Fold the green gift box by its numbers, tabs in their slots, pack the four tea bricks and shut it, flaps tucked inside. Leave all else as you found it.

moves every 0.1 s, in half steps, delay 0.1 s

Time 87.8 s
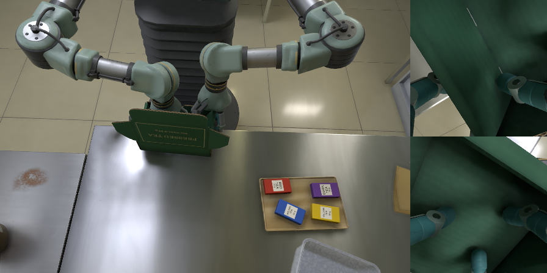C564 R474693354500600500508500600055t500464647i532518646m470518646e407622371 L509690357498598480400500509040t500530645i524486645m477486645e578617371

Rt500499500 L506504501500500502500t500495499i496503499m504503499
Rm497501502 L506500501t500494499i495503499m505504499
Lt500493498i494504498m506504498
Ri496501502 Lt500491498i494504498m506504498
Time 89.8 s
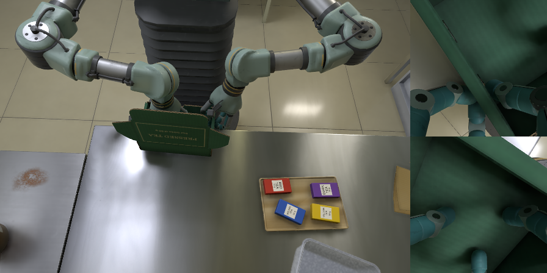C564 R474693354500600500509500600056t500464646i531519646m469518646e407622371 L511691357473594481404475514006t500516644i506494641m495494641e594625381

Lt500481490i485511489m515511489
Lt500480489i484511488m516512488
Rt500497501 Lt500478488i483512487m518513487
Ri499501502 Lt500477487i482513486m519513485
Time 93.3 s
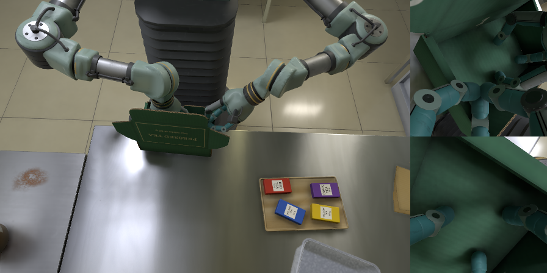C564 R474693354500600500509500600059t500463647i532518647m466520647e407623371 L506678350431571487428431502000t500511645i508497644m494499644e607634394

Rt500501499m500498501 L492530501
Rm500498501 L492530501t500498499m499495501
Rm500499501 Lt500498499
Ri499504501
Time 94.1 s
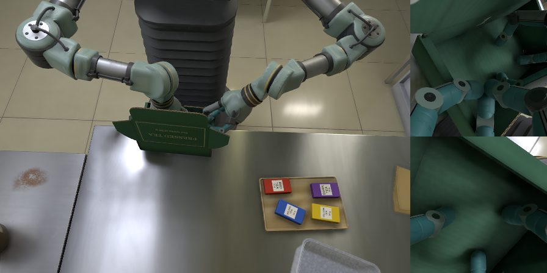C564 R475693354501600500508499600057t500464646i532517646m467519647e407623371 L505680350431571486428431502004t500515647i507501643m494505642e606635393

R498510504m503498501 L502506502
R498502504t500496501i502506502m500500501 L502486502t500497499
R503498504t500488501i511511501m492505500 L502464502i499495501
R509496505t500480500i521517499m482510499 L504442502m499492502
R517496508t500474499i532522497m472516498 L509428507t500503500i504497501m495493502e510458499
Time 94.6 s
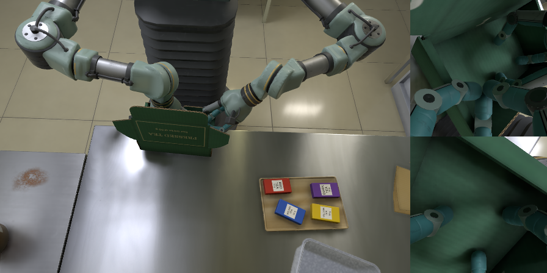C564 R474693354501600501508499600062t500460647i532520647m466520647e407622371 L505678350432572487428431501003t500513646i507497644m493500643e606634393

R519496508t500477500i537522494m472516498 L521426513t500515502i515491502m485489503
R519496506t500484500i522511496m486508499 L558432517t500523501i523486502m477486502
R520496504i503498500m497502500 L601440518t500520500i521488501m479488501
R520496504500502500500i493493503 L637452498i513492500m487493500
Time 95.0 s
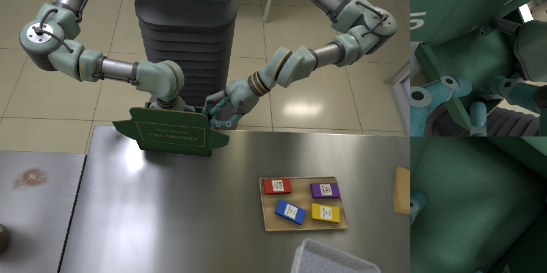C564 R478692354500600500508500600134t500431647i570543644m436537646e410622370 L509667351431571487428431502032t500526647i519489646m480488647e610627395

R520496504 L655466470502498500500
R514498498i496497502 L649480437517484496500t500501500
R505498489t500501500 L629490413537462492500m500501500
R499498474 L594496405558436487500m501500500
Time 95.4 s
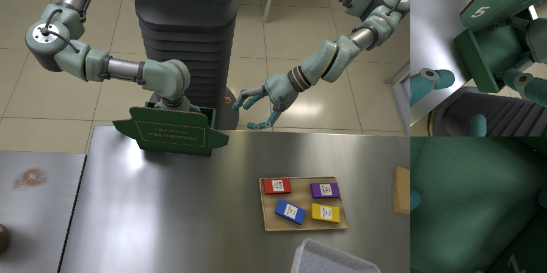C564 R481692355500600500509500600129t500428647i563537646m438536647e413623369 L533660347432572486428431498059t500538646i532482646m467481647e620622408

R495498461498498500500i499499500 L566502407573416481500
R495498445498496500500 L544502417577402477500
R494498433 L533504425576392475500
R495498423500496500500t500499500 L526504433570388474500
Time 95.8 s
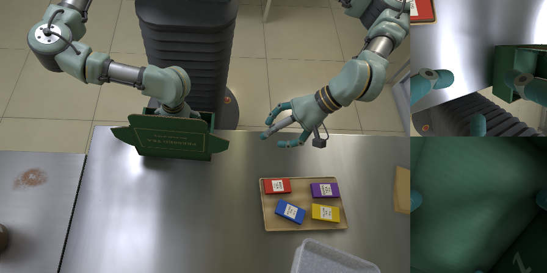C564 R481692349500600500508500600127t500429647i562536647m438536647e414622369 L548661331444582490434448445059t500538646i532481646m468481647e615618400

R496498417500496500500 L524506438564384473500
R496498417500494500500 L521506444556382472500
R496496419 L520506448550378470500
R495496427498496498500 L518504452542376469500
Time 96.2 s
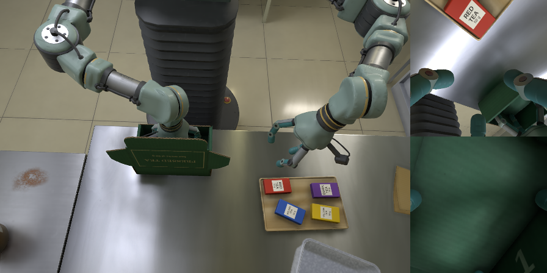C564 R481692335500600500506500600127t500428647i562536647m438536647e419621368 L553663320463593493483486403059t500538646i532481646m468481647e605613388

R495496437 L517504456536376468500
R496498453498498500500 L517504460530374467500
R498498469t500502500i498499500m502499500 L517506462524376467500
R498492484t500511500i491495500m509495500 L514516469515396472500
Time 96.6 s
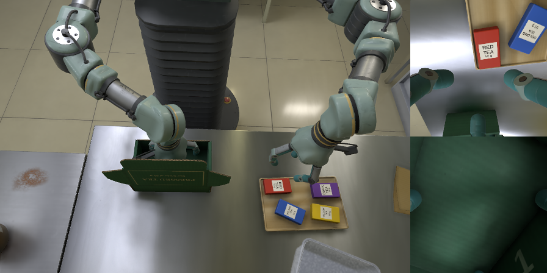C564 R480692323500600500504500600127t500428647i562536647m438536647e425621367 L557664312484599497551506414059t500538646i532481646m468481647e594608380

R497484494t500512500i490494500m510494500 L506526481509424479500
R498462500i490494500m510494500 L503526492504456486500
R498436502t500505500i490494500m510494500
R498404504t500504500i490494500m510494500
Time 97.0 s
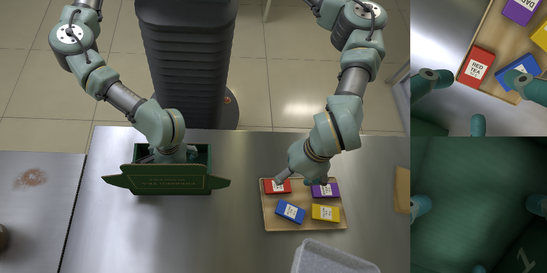C564 R480690321500600500504500600104t500440647i552530647m448530647e427619367 L559668308499600500587501450059t500538646i532481646m468481647e585608374

R495384505500500498500t500505500i490494500m510494500
R467386520501498492500t500507500i490494500m510494500
R429402536500498486500t500508500i490494500m510494500
R391426551501500478500t500508500i489494500m510494500
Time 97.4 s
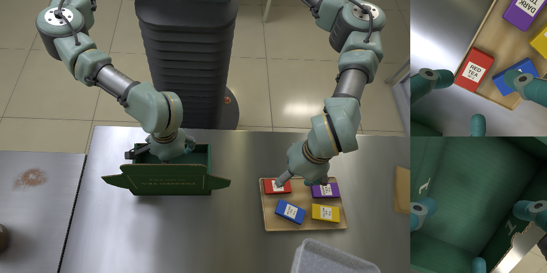C564 R479673321501600500503500600082t500446647i540523647m459523647e424608367 L560669307500600500588500453059t500538646i532481646m468481647e585608374

R370440561499500474500t500511500i489494500m511494500
R363448566499500472500t500512500i489494500m511494500
R363450568499500472500t500512500i491495500m511494500
R363452568501500472500t500513500i495497500m505497500
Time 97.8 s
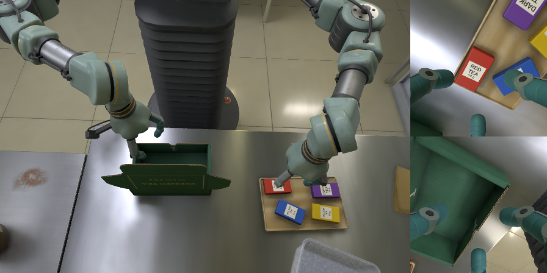C564 R460662330515599499503501600054t500459647i527516647m472516647e396605375 L559669307500600500588500453059t500538646i532481646m468481647e584609374

R363452568501500472500t500513500i497498500m504498500
R363454568501500472500t500506498i491495497m509495497
R367454567499500474500t500503500i499499500m502499500
R384460557499500478500t500502500
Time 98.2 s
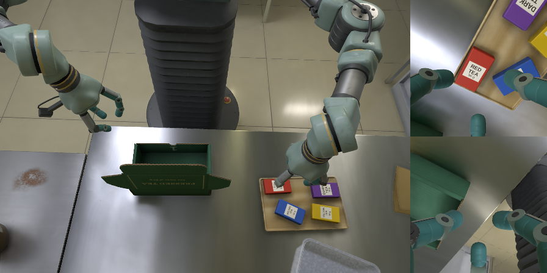C564 R438654341531595499503500600033t500474647i520512647m480512646e370606392 L559669307500600500588500453059t500538646i532481646m468481647e585609374

R410468546500500482500m497502501
R446480530
hold
hold
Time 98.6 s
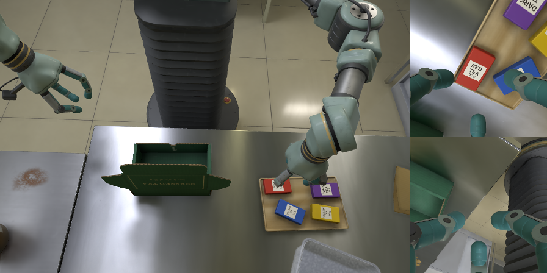C564 R422649349541591498503501600032t500475647i521512647m480512647e357608408 L559669308500600500588500453059t500538646i532481646m468481647e584609374

R502496500500500500500
hold
hold
hold
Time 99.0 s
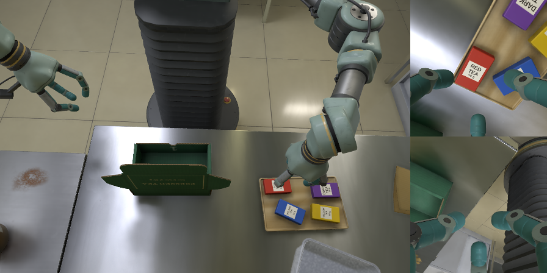C564 R420648349542591498503500600032t500476647i521512647m479512647e356608409 L559669307500600500588500453059t500538646i532481646m468481647e584609374

hold
L502496504
R504498502
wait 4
B505502500
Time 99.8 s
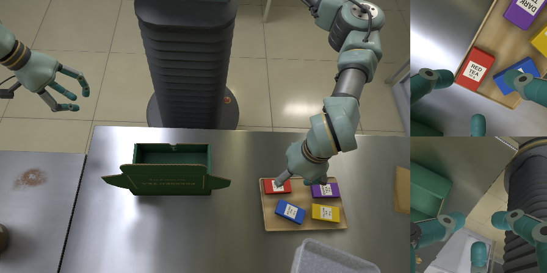C564 R420648349542591498503500600032t500476647i521512647m479512647e357608409 L559669308500600500588500453059t500538646i532481646m468481647e585608374

B516506500
B528511499
B536514499
B537515499
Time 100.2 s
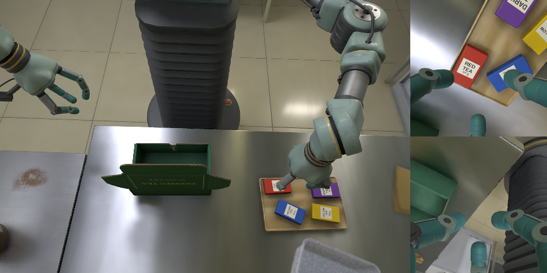C564 R422648345543590498504501600032t500476647i521512647m479512647e359608402 L561667303500600500588499453059t500538646i532481646m468481647e586609368

R504498500 B532513499
B521508499
hold
hold
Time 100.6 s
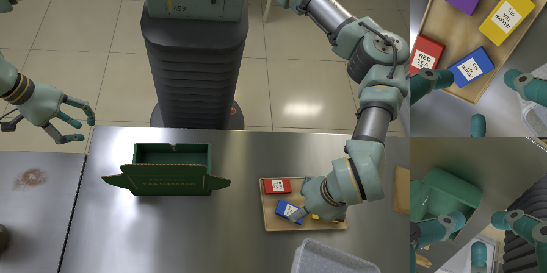C564 R427649329542591499504499600032t500476647i521512647m479512647e363608390 L566670287500600501588501453059t500538646i532481646m468481647e591608354

L494488513
hold
hold
hold
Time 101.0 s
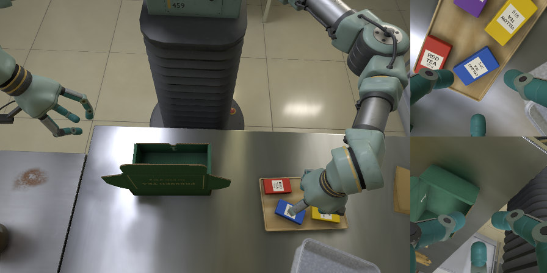C564 R426648332542591497504501600032t500476647i521512647m479512647e363608390 L565667290500600500588500452059t500538646i532481646m468481647e591608355

hold
hold
hold
hold
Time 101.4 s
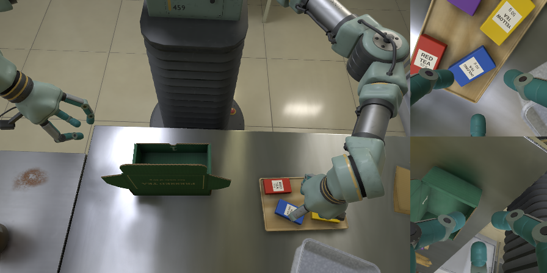C564 R427649330542591498504500600032t500476647i521512647m479512647e363608390 L566669288500600501588500452059t500538646i532481646m468481647e591608354

hold
hold
L502522500500496500500
L502548502500492500500
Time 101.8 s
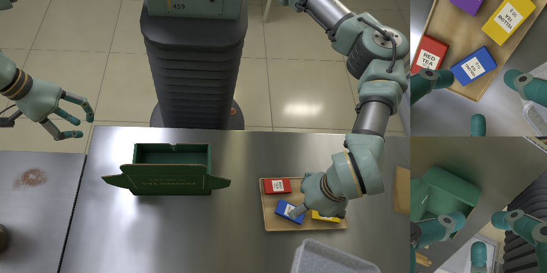C564 R427648331542591498504500600032t500476647i521512647m479512647e363608390 L565668288500600500588500452059t500538646i532481646m468481647e591608354

L500580502500488500500
L500598502500486500500
L500594502
L500576502t500497500i497502500m503503500
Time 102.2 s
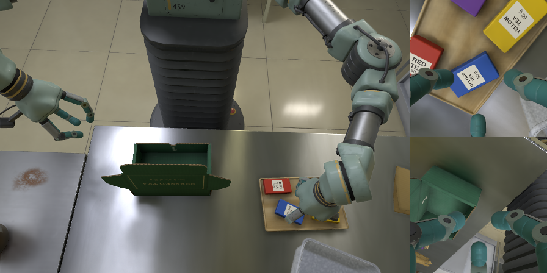C564 R427648331542591498504500600032t500476647i521512647m479512647e363608390 L565680288500600501590500457059t500538646i532481646m468481647e590615354

L502548504t500489500i491506500m509506500
L502528504t500497500i496502499m504503499
L502512504t500499500i498501500m502501500
Lt500498499i497501499m504502499
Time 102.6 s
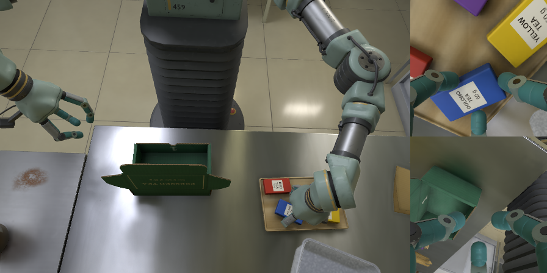C564 R427649331542591498504500600032t500476647i521512647m479512647e363608390 L565690288500600501591500460047t500531646i527484647m473484647e590621354

Lt500492498i491505497m510505497
L502500502t500489497i486508495m515508495
Lt500489497i485508495m515508495
Lt500490497
Li486507495
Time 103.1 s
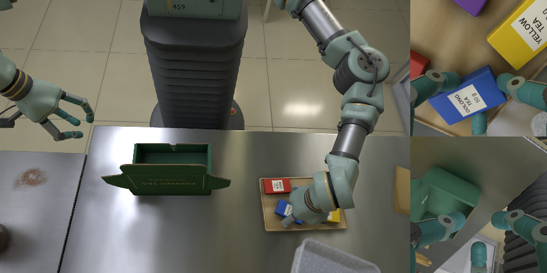C564 R427648331542591498504500600032t500476647i521512647m479512647e363608390 L565691288500600500591500459044t500529646i526486646m473486646e589622354

hold
L500490504
L500474504
L497444508
L490412519498506502500
L472400545498516502500
